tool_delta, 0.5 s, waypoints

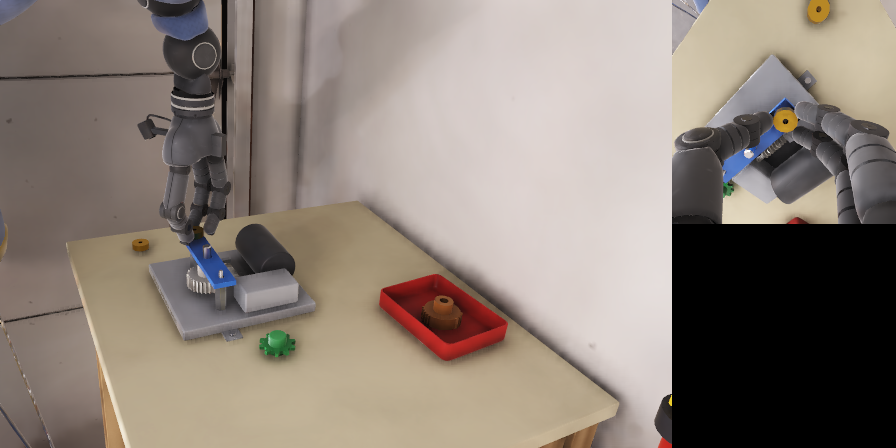R -184 429 863, -1 100 0, 33 0 94, 22, tips 0 -24 176, 15 21 178, -15 21 178. Camera 1371, 3 43 90, 100 -8 0

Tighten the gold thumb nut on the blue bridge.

R499500499500500406502t500500500i500501500m500502500
